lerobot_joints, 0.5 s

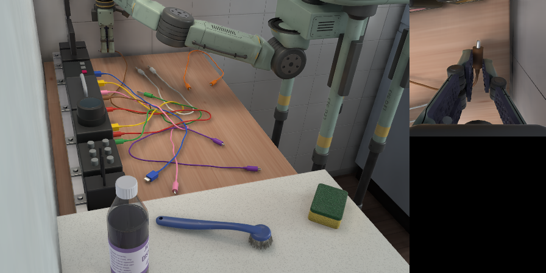R joints 4 105 87 65 -103 -99 -61, 721 -382 65, 0 0 -100, -16 -99 0, 12. Torso joints 577. Base. Camera 931 1130 714, -31 -77 -56, -94 33 7
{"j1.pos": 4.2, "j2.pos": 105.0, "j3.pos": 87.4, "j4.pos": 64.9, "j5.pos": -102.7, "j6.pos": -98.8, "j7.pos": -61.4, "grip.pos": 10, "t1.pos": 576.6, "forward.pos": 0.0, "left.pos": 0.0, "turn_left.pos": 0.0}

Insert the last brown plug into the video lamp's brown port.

{"j1.pos": 7.4, "j2.pos": 103.9, "j3.pos": 88.7, "j4.pos": 55.9, "j5.pos": -100.9, "j6.pos": -98.6, "j7.pos": -65.2, "grip.pos": 0, "t1.pos": 576.7, "forward.pos": 0.2, "left.pos": 0.0, "turn_left.pos": 0.0}
